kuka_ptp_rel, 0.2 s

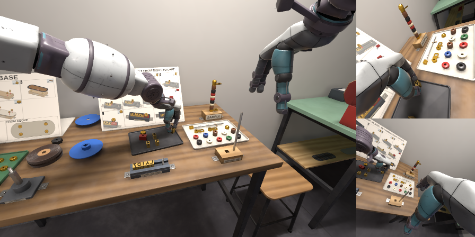R joints 136 58 -67 122 -102 97 -120, 659 -217 283, 0 0 -100, 100 0 0, 119, tips 21 -14 152, 30 130 154, 6 130 155. L joints 154 25 -134 88 98 -29 33, 897 48 34, 0 0 -100, -88 48 0, 10, tips 21 -37 153, 23 -79 155, 8 -55 93. Torso joints 287. Camera 267 3 424, 88 2 -48, 3 -100 0

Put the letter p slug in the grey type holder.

L: GRIP(2.1)
L: SET_thumb({thumb_x 1.0, thumb_y -3.0, thumb_z 0.0})
L: SET_index({index_x 1.0, index_y 3.0, index_z 1.0})
